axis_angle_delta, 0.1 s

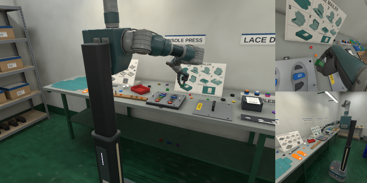R 645 -214 148, 0 0 -100, 80 -60 0, 10, tips 15 29 124, 15 62 125, 6 45 62, -10 42 56, -22 41 51. Base. Camera -694 -562 603, 81 47 -35, 49 -87 -4

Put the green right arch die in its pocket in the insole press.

position: 0.1 -0.1 -0.1; rotation: 0.78 0.58 0.22 0.1; gripper: 0.0; thumb: 0.1 1.5 -0.4; index: 0.2 -1.4 -0.5; middle: 0.0 0.0 0.0; ring: 0.0 0.0 0.0; little: 0.0 0.0 0.1
base: -0.9 1.7 0.0
